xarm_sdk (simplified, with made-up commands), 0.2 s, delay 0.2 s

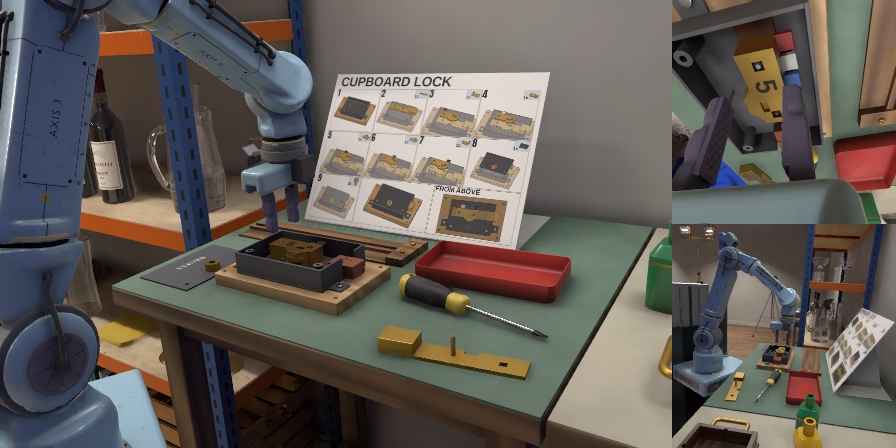R 437 161 92, 0 0 -100, 88 48 0, 39. Base. Camera 124 -684 375, 40 86 -32, 90 -44 -7
arm.set_servo_cartesian([436.8, 161.0, 92.5, 180.0, 0.0, 118.5])
arm.set_gripper_position(456)
base.move(0.0, 0.0, 0.0)

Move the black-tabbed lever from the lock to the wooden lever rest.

arm.set_servo_cartesian([436.6, 160.3, 74.9, 180.3, 0.5, 119.1])
